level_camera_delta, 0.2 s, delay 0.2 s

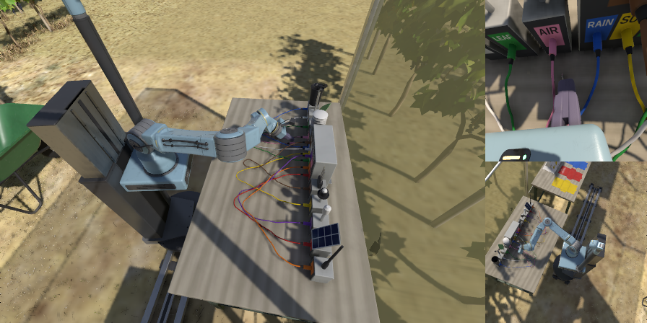R 193 761 754, 77 63 -4, -4 -1 -100, 0. Camera 812, -5 77 63, 100 6 0

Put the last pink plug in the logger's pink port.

R501525503500500500519
